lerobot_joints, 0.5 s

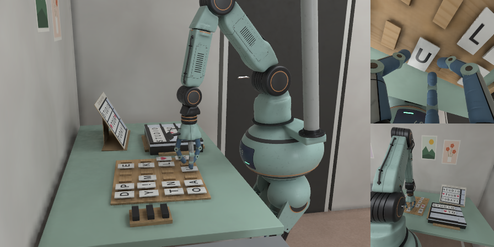R joints -9 27 135 -5 12 108, 321 53 44, 0 0 -100, -7 -100 0, 42, tips 0 -49 147, 16 9 147, -16 9 146. Torso joints 290. Base. Camera 612 1329 541, -20 -94 -26, -98 21 0
{"j1.pos": -8.8, "j2.pos": 27.0, "j3.pos": 134.7, "j4.pos": -5.0, "j5.pos": 11.5, "j6.pos": 107.7, "grip.pos": 29, "thumb_x.pos": 0.0, "thumb_y.pos": -48.9, "thumb_z.pos": 146.8, "index_x.pos": 16.4, "index_y.pos": 8.8, "index_z.pos": 146.6, "middle_x.pos": -16.4, "middle_y.pos": 9.4, "middle_z.pos": 146.4, "t1.pos": 290.2, "forward.pos": 0.0, "left.pos": 0.0, "turn_left.pos": 0.0}

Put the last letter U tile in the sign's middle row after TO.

{"j1.pos": -9.1, "j2.pos": 29.0, "j3.pos": 134.5, "j4.pos": -8.5, "j5.pos": 9.4, "j6.pos": 111.5, "grip.pos": 29, "thumb_x.pos": 0.0, "thumb_y.pos": -48.9, "thumb_z.pos": 146.8, "index_x.pos": 16.4, "index_y.pos": 8.7, "index_z.pos": 146.7, "middle_x.pos": -17.1, "middle_y.pos": 9.4, "middle_z.pos": 146.7, "t1.pos": 290.2, "forward.pos": -0.1, "left.pos": 0.2, "turn_left.pos": 0.0}
